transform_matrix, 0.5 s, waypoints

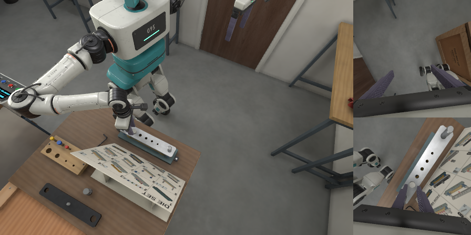R 311 -337 129, 0 0 -100, 59 -81 0, 32. L 407 330 346, 0 0 -100, 0 -100 0, 128. Base. Camera 686 -488 910, -28 38 -88, 76 64 4
right matrix: 0.806 0.592 -0.004 0.311 0.592 -0.806 0.002 -0.337 -0.002 -0.004 -1.000 0.129; gripper: 0.032
left matrix: 1.000 0.000 0.000 0.407 0.000 -1.000 0.000 0.330 0.000 0.000 -1.000 0.346; gripper: 0.128
base: 0.000 0.000 0.000

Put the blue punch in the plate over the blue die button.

right matrix: 0.873 0.488 0.000 0.236 0.488 -0.873 -0.002 -0.420 -0.001 0.001 -1.000 0.159; gripper: 0.038
